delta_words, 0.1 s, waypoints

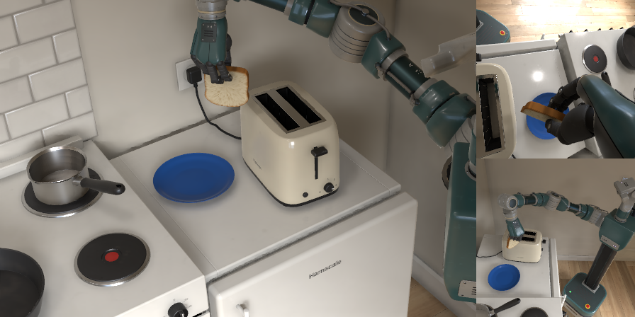R -81 879 1506, 15 92 37, -25 40 -88, 7, tips 15 35 124, 24 57 125, 7 57 125, -10 41 62, -21 39 57. Camera 2050, -4 59 80, 100 6 0

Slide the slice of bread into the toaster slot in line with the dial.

R right 52 up 29 away 20 tipnear 6 cw 22 tipleft 1 close 1t500501501i500500501m500500500r500500500l500500501
